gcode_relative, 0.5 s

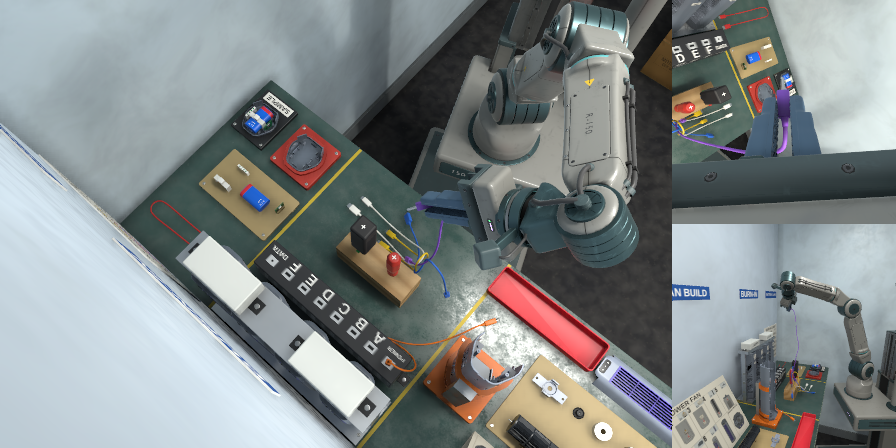R 494 -77 602, -9 -77 -63, -45 -53 72, 10. Camera 804 -52 1351, -30 -17 -94, -37 93 -5

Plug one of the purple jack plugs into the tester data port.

G91 G1 X-0.1 Y4.7 Z12.7 A0.0 B0.0 C0.0 S0.2
